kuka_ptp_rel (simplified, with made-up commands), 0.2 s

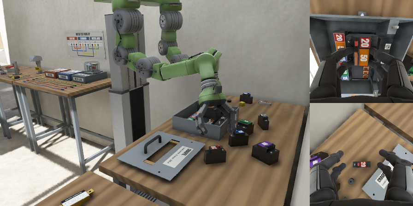R joints 8 -13 74 43 6 -92 156, 607 -360 138, 39 -41 -82, -73 -68 0, 85, tips 19 -50 146, 18 51 146, -18 50 147, -18 -50 147. L joints -29 -16 66 58 51 -137 -99, 439 -1 82, 1 0 -100, 100 1 1, 33, tips 18 24 145, 18 -25 145, -18 -25 145, -18 24 145. Torso joints 810. Base. Camera 853 -1061 485, -56 76 -32, 81 58 -4

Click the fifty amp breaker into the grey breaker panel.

R: PTP_REL {A1 -0.02, A2 0.47, A3 -0.27, A4 -0.34, A5 -0.04, A6 0.06, A7 0.01}
R: GRIP(85.9)
L: PTP_REL {A1 0.07, A2 0.69, A3 -1.46, A4 -0.06, A5 -0.91, A6 1.38, A7 -1.00}
L: GRIP(18.0)
